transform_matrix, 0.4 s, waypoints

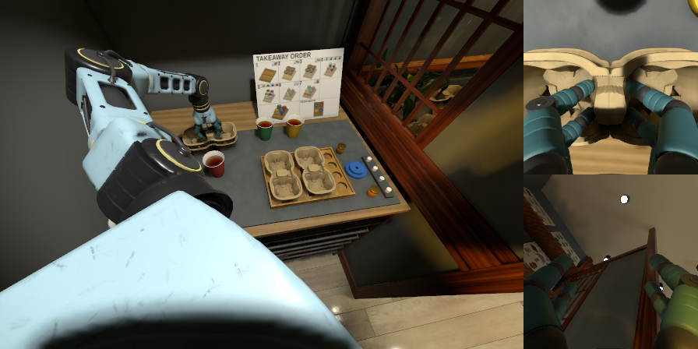R 370 -227 1410, 10 33 94, 4 -94 33, 85, tips 18 -50 131, 19 50 131, -19 50 131, -19 -50 131. L 298 659 922, 0 0 -100, -90 44 0, 33, tips 19 24 131, 19 -25 130, -19 -25 130, -19 24 131. Base. Head 51 55. Camera 98 59 1479, 36 44 -82, 78 -63 0
right matrix: -0.995 0.039 0.096 0.370 -0.005 -0.944 0.329 -0.227 0.103 0.327 0.939 1.410; gripper: 0.085; thumb: 0.018 -0.050 0.131; index: 0.019 0.050 0.131; middle: -0.019 0.050 0.131; ring: -0.019 -0.050 0.131
left matrix: -0.436 -0.900 0.000 0.298 -0.900 0.436 -0.001 0.659 0.001 0.000 -1.000 0.922; gripper: 0.033; thumb: 0.019 0.024 0.131; index: 0.019 -0.025 0.130; middle: -0.019 -0.025 0.130; ring: -0.019 0.024 0.131
base: 0.000 0.000 0.000
head: 0.891 0.961

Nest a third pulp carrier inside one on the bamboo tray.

right matrix: -0.995 0.039 0.096 0.369 -0.005 -0.944 0.329 -0.227 0.103 0.327 0.939 1.410; index: 0.019 0.051 0.131
left matrix: -0.293 -0.956 0.000 0.310 -0.956 0.293 0.001 0.623 -0.001 0.000 -1.000 1.014; gripper: 0.018; thumb: 0.019 0.016 0.129; index: 0.019 -0.013 0.127; middle: -0.019 -0.014 0.127; ring: -0.019 0.013 0.127
